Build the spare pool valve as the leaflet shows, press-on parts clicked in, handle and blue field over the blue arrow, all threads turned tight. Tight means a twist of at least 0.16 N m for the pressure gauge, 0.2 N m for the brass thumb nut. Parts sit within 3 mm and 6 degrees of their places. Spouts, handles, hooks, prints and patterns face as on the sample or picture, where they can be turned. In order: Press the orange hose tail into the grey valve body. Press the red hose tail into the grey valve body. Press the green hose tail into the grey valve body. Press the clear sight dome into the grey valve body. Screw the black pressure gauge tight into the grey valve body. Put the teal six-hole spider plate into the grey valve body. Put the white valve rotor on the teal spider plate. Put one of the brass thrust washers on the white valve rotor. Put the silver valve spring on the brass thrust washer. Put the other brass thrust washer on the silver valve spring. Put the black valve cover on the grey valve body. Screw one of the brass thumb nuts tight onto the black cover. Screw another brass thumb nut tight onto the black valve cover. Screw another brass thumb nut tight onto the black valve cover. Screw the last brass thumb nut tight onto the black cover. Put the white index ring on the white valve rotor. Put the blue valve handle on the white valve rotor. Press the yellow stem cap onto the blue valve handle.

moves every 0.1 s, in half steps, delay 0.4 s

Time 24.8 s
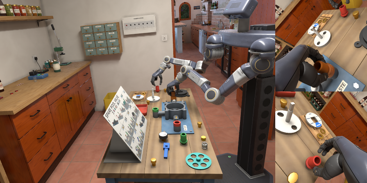C520 R531649689500600500403500477040t515519625i524574625m506574625r490540566l478539560e626614672 L555646614500600503585502448023t515473624i524435625m505436624r490457556l478458551e605621528

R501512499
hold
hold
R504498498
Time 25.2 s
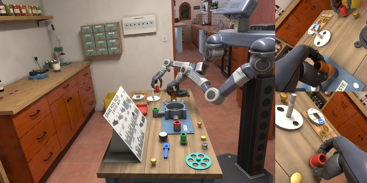C520 R531656689501600499403500477040t515519625i524574625m506574625r490540566l478539560e626616670 L555646614500600503585502448023t515473624i523435625m506436624r490457556l478458551e605621528

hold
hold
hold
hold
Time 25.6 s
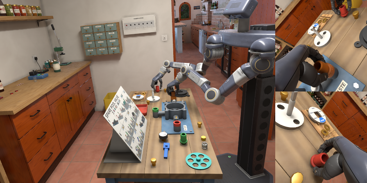C520 R531657689500600500403500477040t515519625i524574625m506574625r490540566l478539560e626617669 L555646614500600503585502448023t515473624i523435625m506436624r490457556l478458551e605621528

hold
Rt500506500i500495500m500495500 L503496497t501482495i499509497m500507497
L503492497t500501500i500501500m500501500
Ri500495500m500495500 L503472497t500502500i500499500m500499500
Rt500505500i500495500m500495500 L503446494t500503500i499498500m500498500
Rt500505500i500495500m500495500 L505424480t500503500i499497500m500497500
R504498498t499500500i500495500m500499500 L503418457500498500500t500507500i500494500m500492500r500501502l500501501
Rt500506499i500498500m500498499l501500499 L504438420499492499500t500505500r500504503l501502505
